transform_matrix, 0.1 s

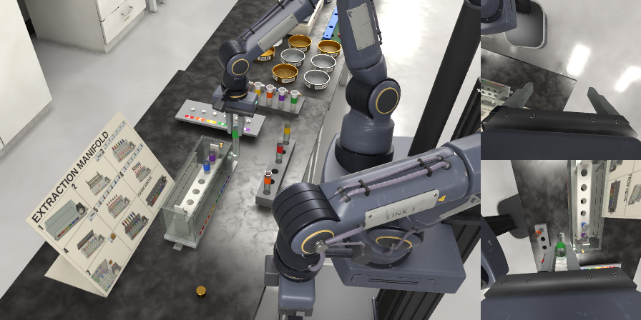R 418 -130 276, -1 0 -100, 97 -25 -1, 18. L 281 450 431, 0 0 -100, 0 100 0, 110. Base. Camera 334 807 1115, 5 -70 -71, -100 -8 0
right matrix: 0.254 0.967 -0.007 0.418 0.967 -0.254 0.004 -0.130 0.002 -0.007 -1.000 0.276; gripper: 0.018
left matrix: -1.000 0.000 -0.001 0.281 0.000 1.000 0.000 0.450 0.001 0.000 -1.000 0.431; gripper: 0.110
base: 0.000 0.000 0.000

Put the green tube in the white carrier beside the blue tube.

right matrix: 0.254 0.967 -0.002 0.468 0.967 -0.254 0.004 -0.115 0.003 -0.003 -1.000 0.288; gripper: 0.000
left matrix: -1.000 0.000 -0.002 0.281 0.000 1.000 0.001 0.450 0.002 0.001 -1.000 0.431
